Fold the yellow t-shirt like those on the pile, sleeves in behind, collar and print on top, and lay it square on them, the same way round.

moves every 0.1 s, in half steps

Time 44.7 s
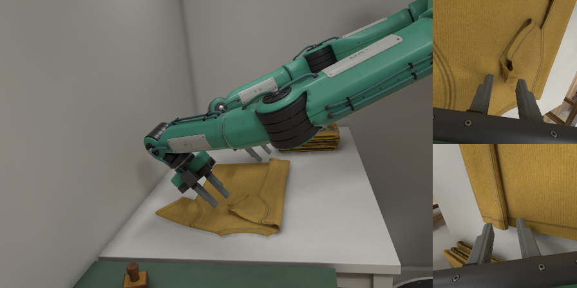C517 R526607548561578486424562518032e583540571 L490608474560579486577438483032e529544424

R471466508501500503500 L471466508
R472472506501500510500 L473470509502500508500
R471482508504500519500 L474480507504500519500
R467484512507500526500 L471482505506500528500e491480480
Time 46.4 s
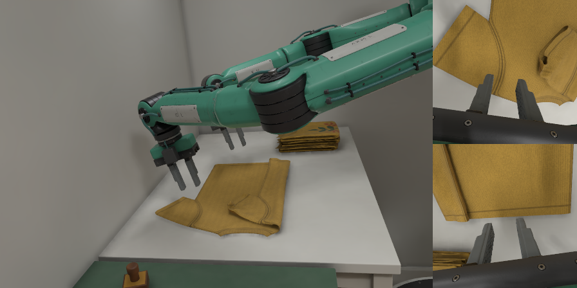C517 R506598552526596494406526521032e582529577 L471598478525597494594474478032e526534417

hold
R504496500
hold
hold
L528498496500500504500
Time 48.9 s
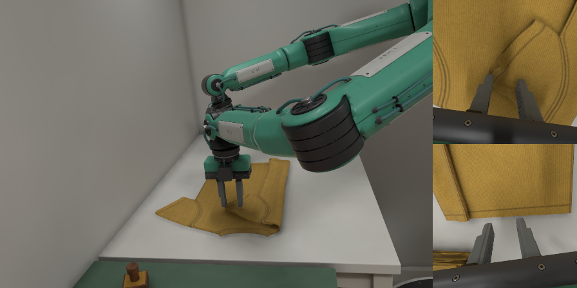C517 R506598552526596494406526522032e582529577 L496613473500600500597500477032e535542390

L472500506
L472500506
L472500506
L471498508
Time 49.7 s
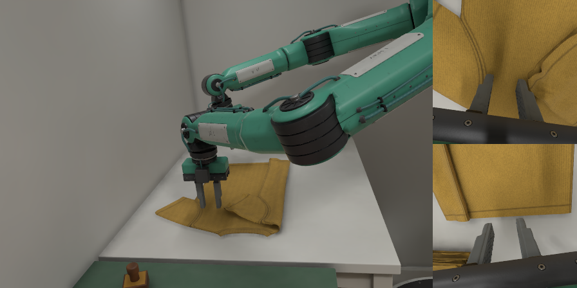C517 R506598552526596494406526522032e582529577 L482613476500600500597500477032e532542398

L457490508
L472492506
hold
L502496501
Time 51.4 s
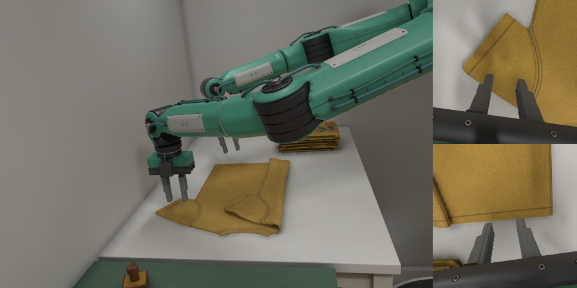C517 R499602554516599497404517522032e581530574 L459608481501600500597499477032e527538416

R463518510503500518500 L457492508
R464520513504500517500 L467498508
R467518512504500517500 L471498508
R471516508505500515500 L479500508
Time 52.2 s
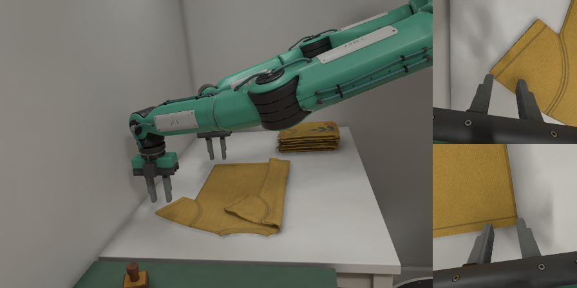C517 R488608557501600500402501522032e579532565 L450608483500600500597500477032e526536430

hold
hold
hold
hold
L506496499
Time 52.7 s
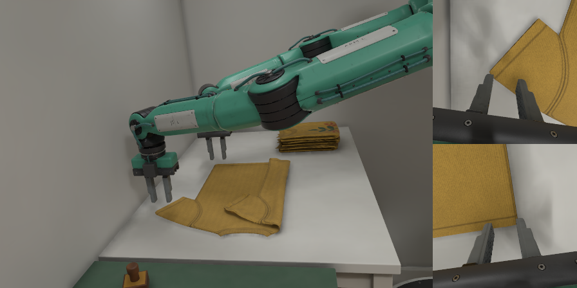C517 R488608557500600500403500522032e579532566 L450608483500600500597500477032e526536430

hold
hold
hold
R507504500 L503502499
R507510500 L503510499
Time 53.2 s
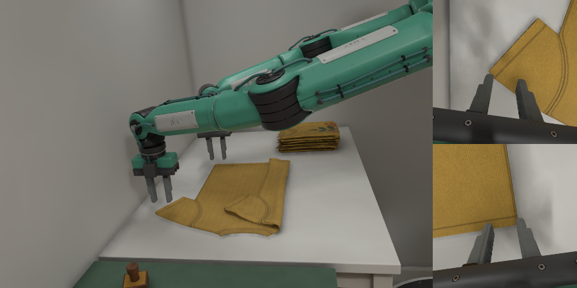C517 R488608557500600500403500522032e579532566 L450608482500600500597500477032e526536430

R507514500 L503516499
R504516500 L504520500
R506516499 L503520502
R508516498 L502520501
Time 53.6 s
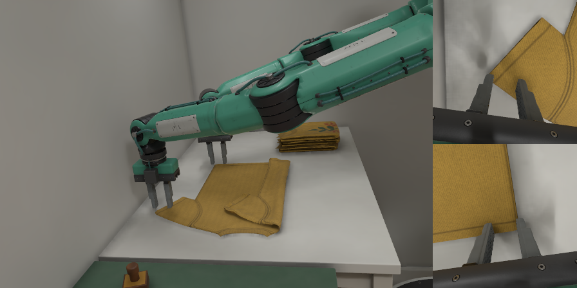C517 R488612557501600500403501522032e579534562 L450612482500600500597500478032e527538432

R509514501 L502516501
R507512500 L504512500
R507504500 L504506500
hold
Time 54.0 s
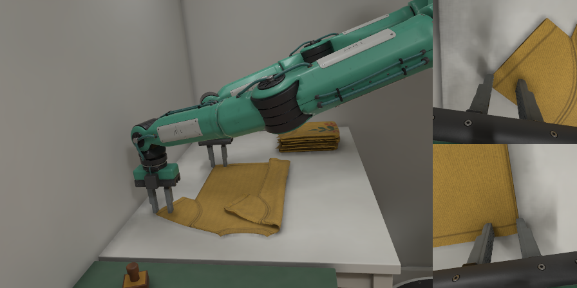C517 R488615556501600500402501522032e578535559 L450616482500600500597500477032e528539435

hold
hold
R507502500 L504498500
L504500500
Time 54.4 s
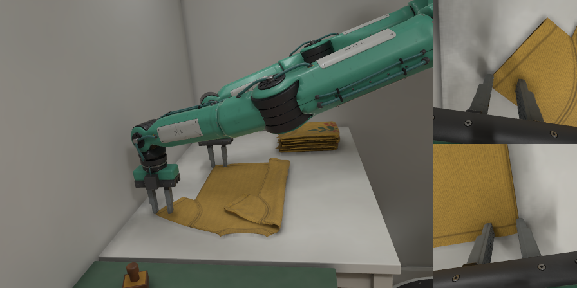C517 R488615556501600500402501522032e578535559 L450616482500600500597500477032e528539435

L504502500
hold
hold
R510502499500500500496 L506500499500500500496
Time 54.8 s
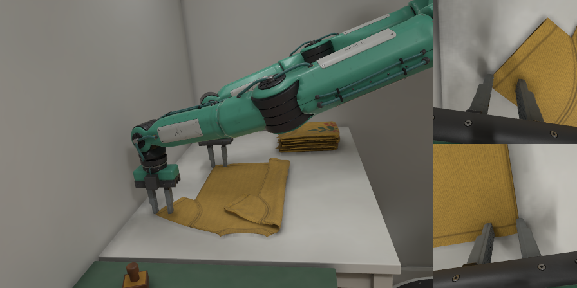C517 R488615556501600500402501522031e578535559 L450617482500600500597500477032e528539435

R512500500500500500490 L507500500500500500490
R512500500499500502496 L508500498
R512500500499500502497 L510500499500500500497
R512500500 L510500499
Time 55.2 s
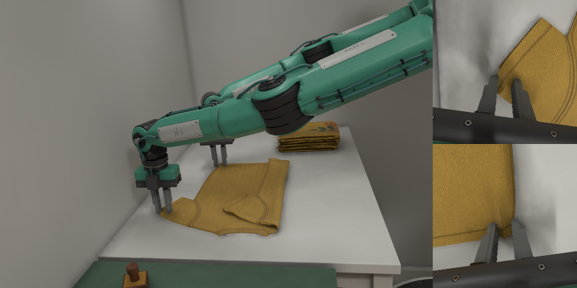C517 R489615556500600500402500522019e579535563 L450617482500600500597500477019e528540434

R510500499500500500496 L510500499500500500496
R510500499 L509500496
R510500499500500500496 L509500496500500500496
R510500499 L508500498
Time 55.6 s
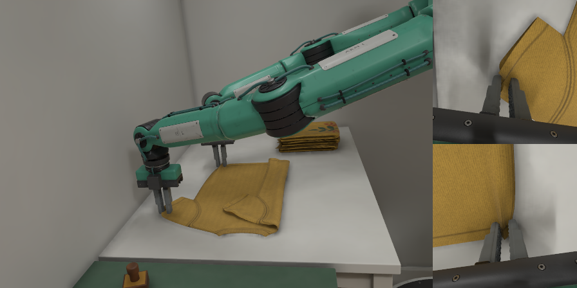C517 R490615556501600500402500522011e580535565 L451617482500600500597500477012e528540431

R510500499500500500496 L510500499500500500496
R512500500 L511500497
R512500500 L511500497
R512500500
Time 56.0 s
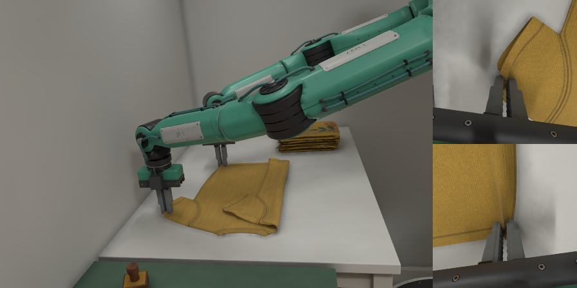C517 R491615556501600500402500522006e581536568 L452617482500600500597500477006e528541429

hold
hold
L504500500500500500495
hold
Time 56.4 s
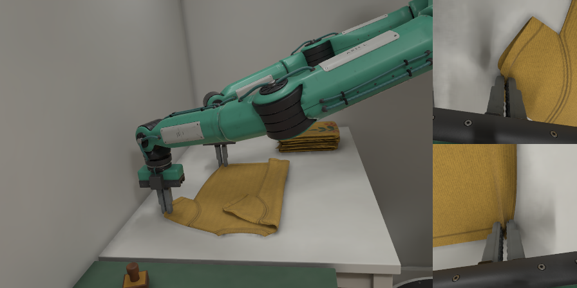C517 R492615556500600500402500522006e581536569 L453617482500600500597500477004e528541429

hold
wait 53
R504496500 L506490499
R506492499 L508482498
R508488498 L511472497
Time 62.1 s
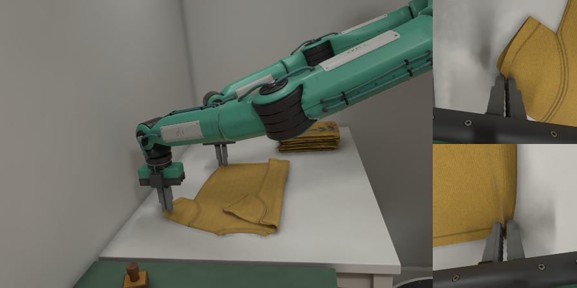C517 R492614555501600500402501522006e581535569 L453615482500600500597500477004e527540427

R510484499 L513468499e493482489
R512482500 L515464498e493482484
R512484500 L517464499
R512482500 L522460495
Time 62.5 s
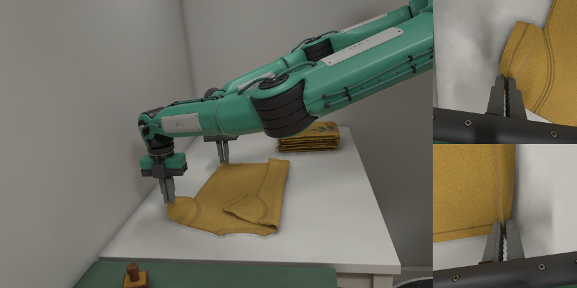C517 R493611555501600500402501522006e582534573 L456608481500600500597500477004e526537421

R514480497 L527454495
R517480496 L533452492
R520482498 L539454491
R521482497 L543458492
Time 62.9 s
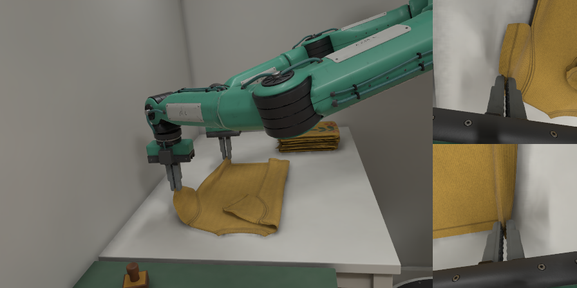C517 R496608554500600500402500522006e584532579 L463599479499600500597501477004e526535412

R521482497 L545462493
R524484496 L547466492
R523486498499500502500 L549472490
R521490497501500506500 L549480490501500503500
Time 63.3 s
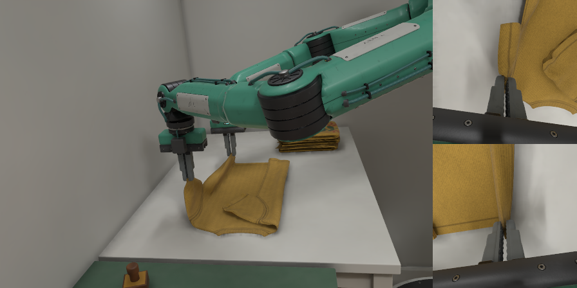C517 R500605554500600500402500522006e586531585 L472592477499600500597501478004e528533403

R520492498503500511500 L546486491500500507500
R519494496504500517500 L543490492501500513500e511496460
R518494497503500521500 L543492492504500517500e513496456
R518496497503500521500 L543496492506500518500e515500457
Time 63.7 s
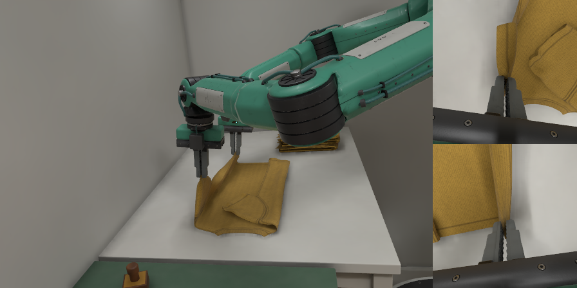C517 R504604553487599503403487522006e591530593 L481591475489599502597511478004e530532393

R518498497503500521500 L543502492504500517500
R518500497504500519500 L543506492504500517500
R518500497506500518500 L543510492504500519500
R517502499504500517500 L541512490504500519500
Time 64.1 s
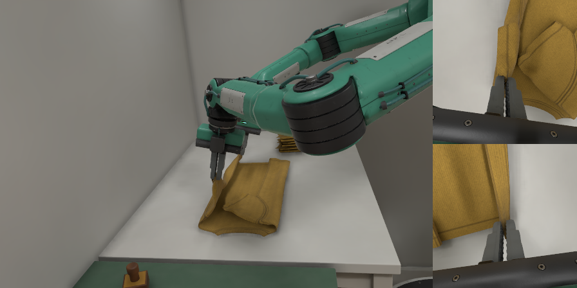C517 R507604552473596507406473521006e596529600 L489593473476597506594525478004e534533384

R517504496504500517500 L542514493504500519500
R517506499504500517500 L540516492503500518500
R517506496504500517500 L539522491504500517500
R515506498502500515500 L538522493504500517500
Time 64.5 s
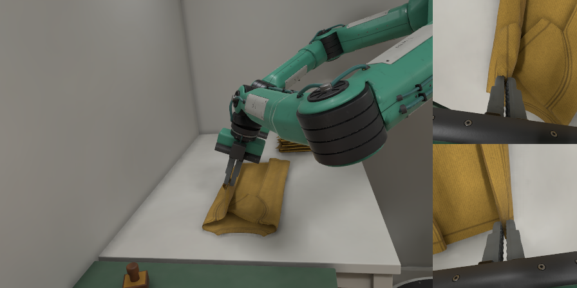C517 R509606552464593509410462520006e599530604 L496596472465593508591536479004e539536377

R515508498502500515500 L536524494506500518500
R514508500503500514500 L534522495504500517500
R513508499503500514500 L532522494504500517500
R511506497503500514500 L528520494502500515500
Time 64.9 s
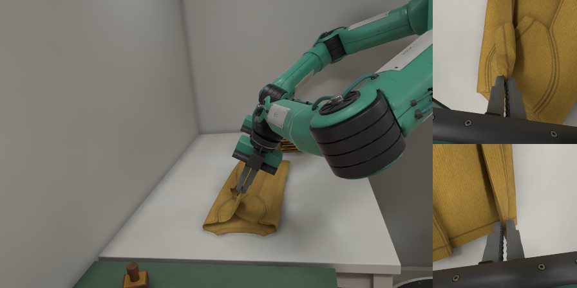C517 R512608551453587511415452519006e602533606 L504602470453587511585548481004e542539373

R511506497501500513500 L525520494503500514500
R510504499503500511500 L521516497503500511500
R507504500503500511500 L521514497501500510500
L513508499500500507500
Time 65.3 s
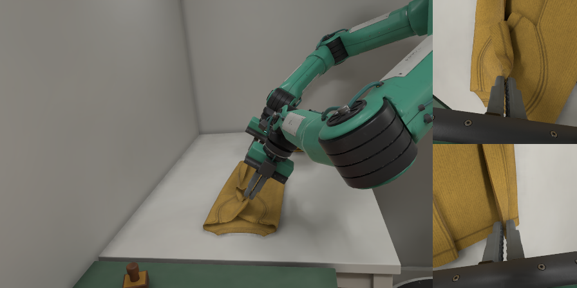C517 R514609550446583512419445518006e605535608 L508606469446583512581555481004e545542371

R503500499501500503495
hold
R502498501
hold
hold
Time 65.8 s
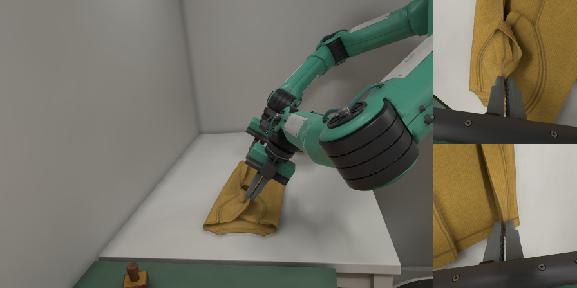C517 R513609550446583512419444518004e605536608 L508606469446583512581556481004e545542371

hold
hold
R501498503 L502498501
hold
R501498503
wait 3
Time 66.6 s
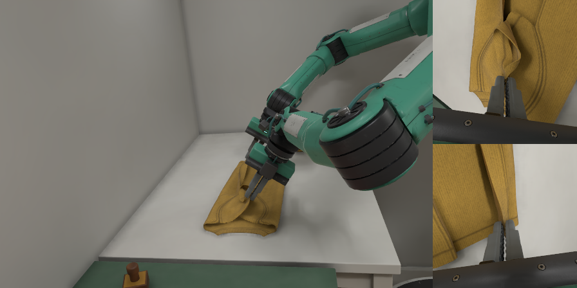C517 R513609551446583512419444518004e605536608 L508606469446583512581556481004e545542371

hold
L502498501
hold
R503500499501500503500 L506500501501500503500
L510504499501500506500
R504502500501500506500 L514506497502500508500
R506500501501500506500 L515508498502500508500
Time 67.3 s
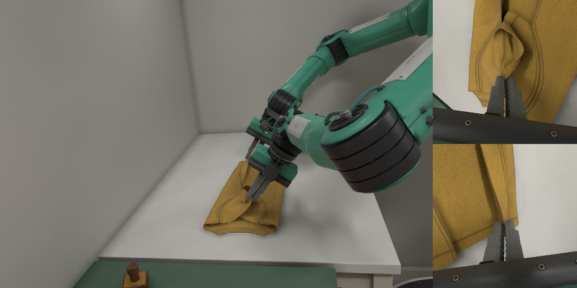C517 R513609551444582513420443518004e605536608 L509607469443581513579559482004e546543371

R507502500501500506500 L517508499502500508500
R506500499501500506500 L515508498502500508500
R504502500501500506500 L514508497502500508500
R504500500500500504500 L511506497e500502500
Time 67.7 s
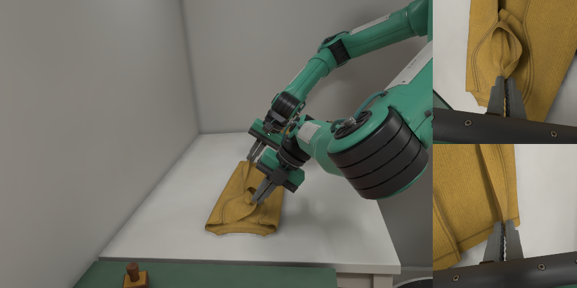C517 R514610551441580514422439517004e606538608 L512609468438577514575563483004e548546370

L508502498501500503500
L504498500
hold
hold
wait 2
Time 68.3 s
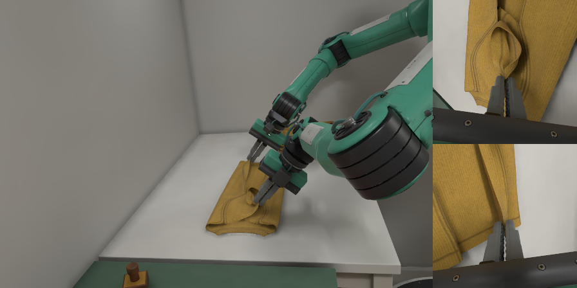C517 R514610550440579513423439518004e607538609 L513610468438577515575564483004e547545370

R502496501502500501510 L502496501500500500510
R502494501500500500522 L502494501500500500522
R503494499 L503494499
R504494500499500494500 L506494499498500496500
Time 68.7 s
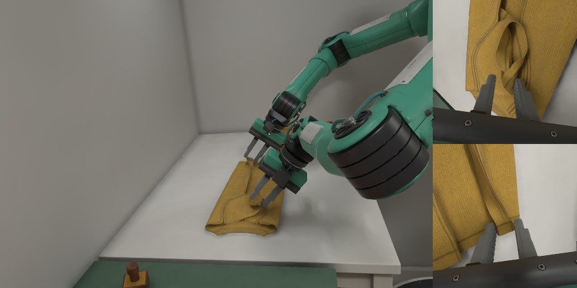C517 R514610550440579513423439518026e607538609 L513609468438577515575564483026e547545370

R506496501497500486500 L506496499495500485500
R504496500495500478500 L504498500494500475500
R508500498495500473500 L507500500495500471500
R509500496494500472503e478478486 L510500499493500470503
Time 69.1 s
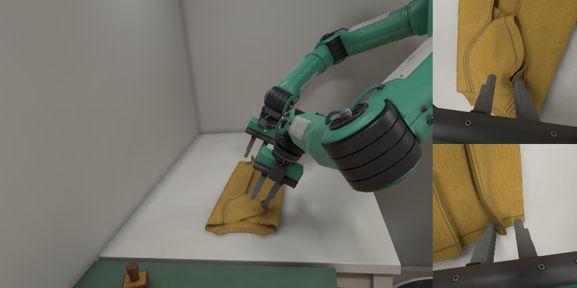C517 R515610550454588511414453519026e604534608 L514609468452587511585549481027e546543371

R511500497493500470500 L513502499492500467500
R512500500493500470500 L514502500492500467500
R513502499493500470500 L515502498492500467500
R515502498493500470500 L518502497493500470500
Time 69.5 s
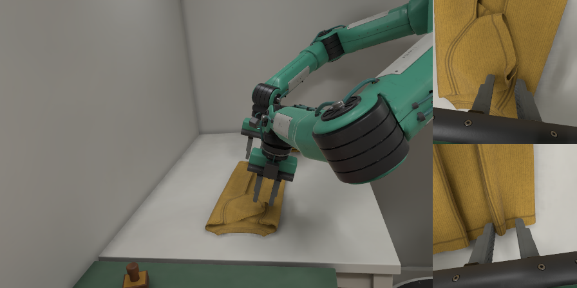C517 R517610550475597506406474521029e600531605 L516610467475597506594526478029e543541373

R517500496492500471500 L521502497493500470500
R518498494494500472500 L524500496494500472500
R519500496496500476500 L524498496494500475500
R520500498496500481500 L527500495496500481500
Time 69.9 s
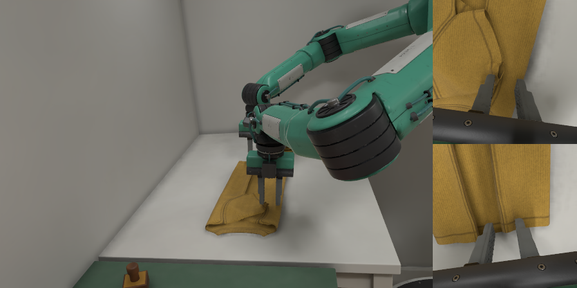C517 R520610549492600502403492522029e597531601 L520611466492600502597508478029e542540375

R520498498497500486500 L528500494497500486500
R521496497498500492500 L529498495498500492500
R521494497499500494500 L529498495499500494500
R521492497 L532498494
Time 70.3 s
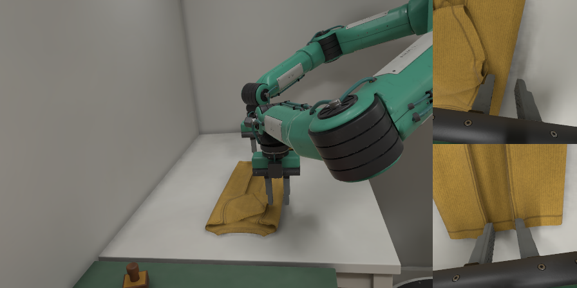C517 R524610548500600500403500522029e597531601 L526611465500600500597500478029e542540375

R518486497 L532492494
R518480497 L529486495e500490496
R515474498 L525478494
R515468498 L521472497
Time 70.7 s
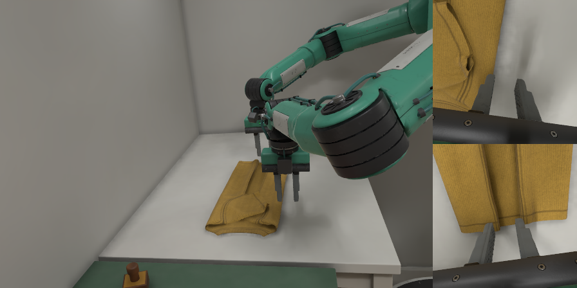C517 R527607548500600500403500522029e599529603 L531608464500600500597500478029e543539373

R513466499 L515466498
R511464497 L512460500
R510462499 L507454500
R507460500 L506454499
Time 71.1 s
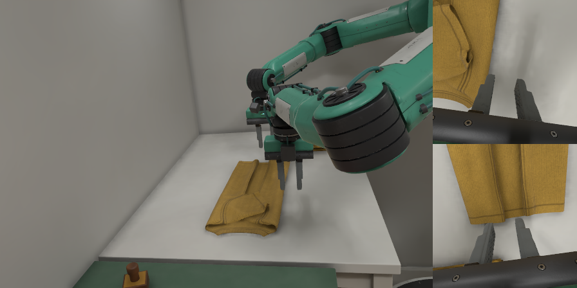C517 R529598547500600500403500522029e600526606 L534599463500600500597500478029e543536371

R504472500 L503468499
hold
hold
hold
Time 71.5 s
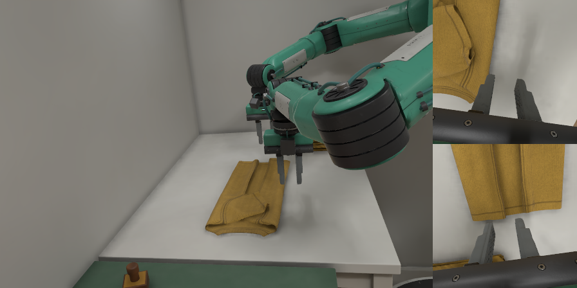C517 R530596547500600500403500522029e600524606 L534597463500600500597500478029e542535371

hold
R504500500498508499500 L493496515498506499500
R507500500497516501500 L484494530498512499500
R509500501497520501500 L475492541498518499500
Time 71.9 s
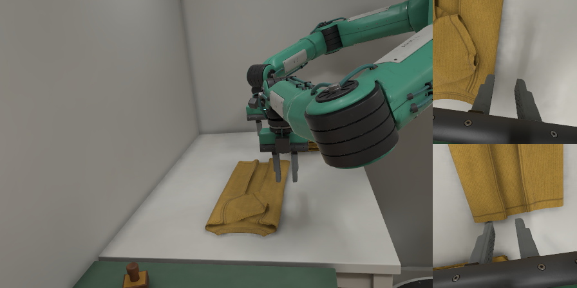C517 R530596547500600499404500528029e600525606 L532596466500600500596499474029e540535374

R510500499497522501500 L472492544499520497500
R510500499496526502500 L470492547499522497500
R510502499496528502503 L468490551498522499503
R510502499494530501500 L466490554498526499500
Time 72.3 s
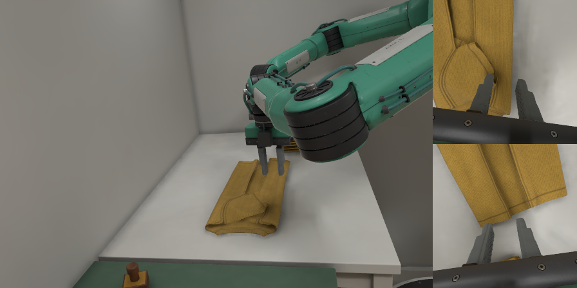C517 R532597546499600497412500547032e602526608 L524595477503600498590497457032e535536385

R511502497494532501500 L464492558499526497500
R511502497494534501500 L465492560499528497500
R513502499494534501500 L466492561498528499500
R512504500496536500500 L465494563500530500500e476492572
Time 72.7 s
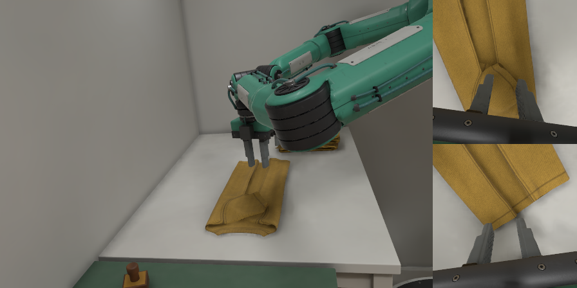C517 R534598546496600493426502567032e605528610 L516594490504600496579494439032e530536398

R513504499497538501503 L466496566499532497500
R512504496496538502500 L469496565499532497500
R511504497493538503500 L473498566499532497503
R513506499494538501500e512508507 L476500565498532499500
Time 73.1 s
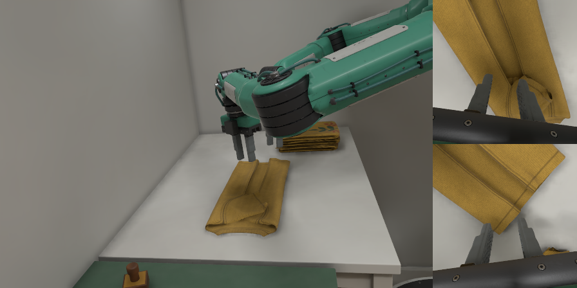C517 R536599546493599491448504585035e608530612 L509594504506600494563492422035e526535414

R513508499494538501500e510508506 L480502566498532499500
R511508497494536501500 L483504565499532497500
R511508497494538501503 L487506563499534497500
R510508499494536501500 L491508560499534497500
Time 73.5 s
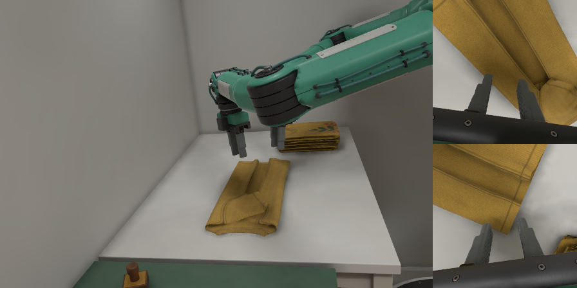C517 R538601545489599490473507596038e610532614 L506595517507599492542489410035e526534430

R511510497494536501500 L495510561498532499503
R511510497496534502500 L499512558498530499500
R510508499496532502500 L503512556501530498500
R511508497496530500500 L505514553501530498500
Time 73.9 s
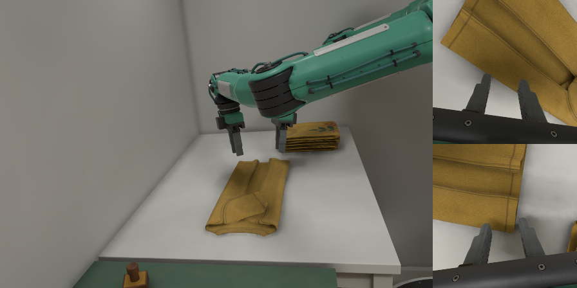C517 R540604545485598489496511599038e613535615 L505598530507599489520488403038e528534445

R508508498497530501500 L506516551498530499500
R508508498497528501500 L507516549498528499500
R508508498497524501503 L509516546499528497500
R508506498497520501500 L511516542499526497500
